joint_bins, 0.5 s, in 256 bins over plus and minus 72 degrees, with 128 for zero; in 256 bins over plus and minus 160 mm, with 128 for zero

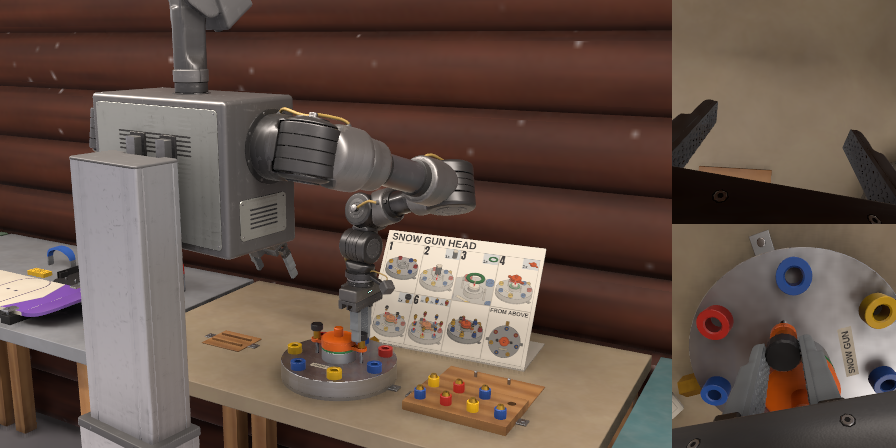R joints 74 15 -108 101 -71 -19 82, 427 -109 115, 0 0 -100, -100 -5 0, 27. L joints 83 39 -114 109 -51 -40 -28, 549 261 174, 47 0 -88, 0 -100 0, 110. Torso joints 925. Base. Camera -961 -1136 788, 76 60 -23, 62 -79 -1

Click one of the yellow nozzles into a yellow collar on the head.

132 127 127 131 127 130 131 98 128 128 128 128 128 128 128 255 127 128 128 128
